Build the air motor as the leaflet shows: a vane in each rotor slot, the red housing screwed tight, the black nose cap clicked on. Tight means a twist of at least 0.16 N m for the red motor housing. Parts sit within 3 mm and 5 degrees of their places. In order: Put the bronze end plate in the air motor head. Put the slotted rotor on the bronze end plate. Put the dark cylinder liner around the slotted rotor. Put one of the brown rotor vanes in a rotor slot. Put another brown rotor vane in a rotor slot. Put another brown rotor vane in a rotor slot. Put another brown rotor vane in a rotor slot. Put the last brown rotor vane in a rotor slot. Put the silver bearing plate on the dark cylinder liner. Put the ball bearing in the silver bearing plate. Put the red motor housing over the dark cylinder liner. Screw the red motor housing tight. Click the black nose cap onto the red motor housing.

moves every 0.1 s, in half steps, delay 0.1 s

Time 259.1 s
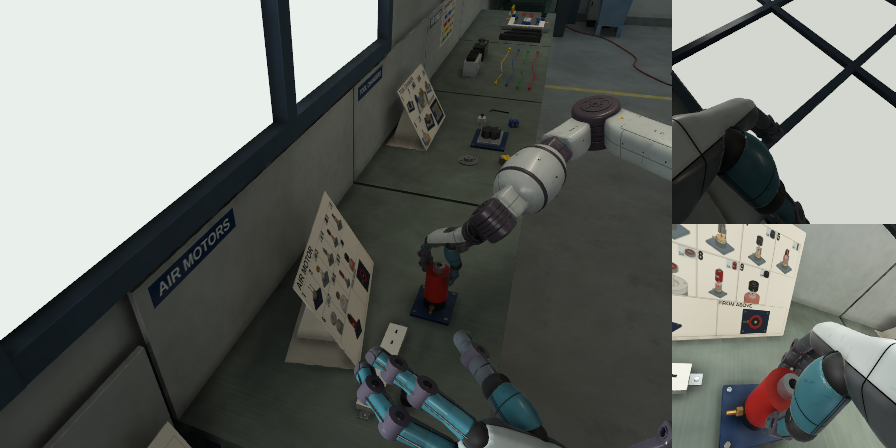C535 R566719500499600498456501590057t521519653i533597654m509596654e661634547 L521599332449482584575540554119t521514652i530370654m506370654e614727299

R495500497501610498500e398522451
R495500497501610498500t504527495i498486498m500489497e402488450
R493500498501598498500t502513499i499494500m500495499e411452453
R494500500501580498500t499500500i501500500m500500501e430438460
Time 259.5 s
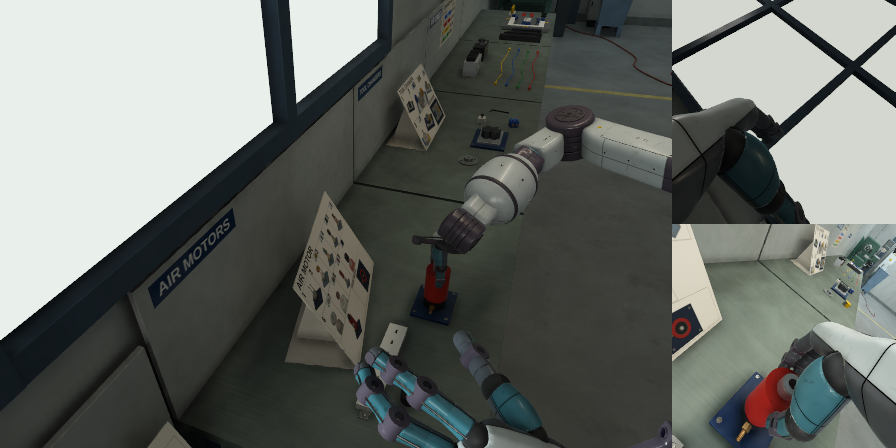C535 R566719500499600499533501594058t522519653i533597654m508596654e643632538 L521599332449482584574540554119t521514652i530370654m506370654e614727299

R496500499501552498500t500499500i501500500m500500501e456452471
Rt501499500i500501500m500501500
R498500501t501499500
R500500500500500500500t501498500i499501500m500500499
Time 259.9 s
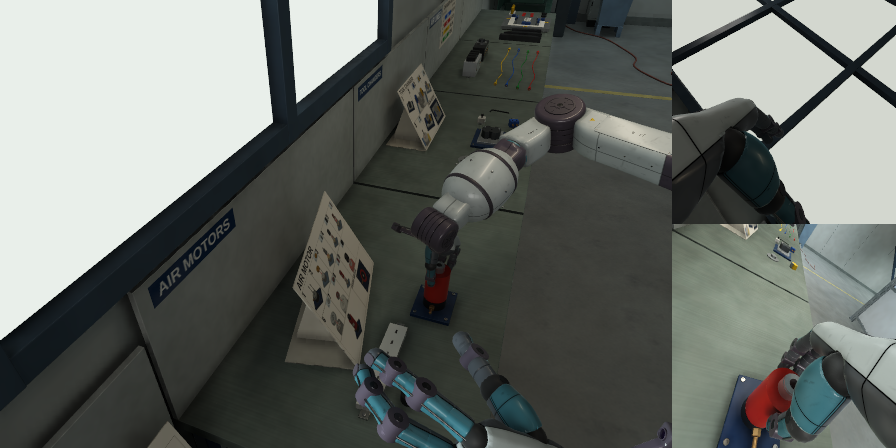C535 R565719500500600500560500580062t521517653i534599655m508599655e637626534 L521599332449482584575539554119t521514652i530370654m506370654e614727299

Rt500494500i500505500m500504500
Rt500493500i500506500m501507500
R498502501500502500500t500496500
R500502500500506500500i500501500m501503500e493488496
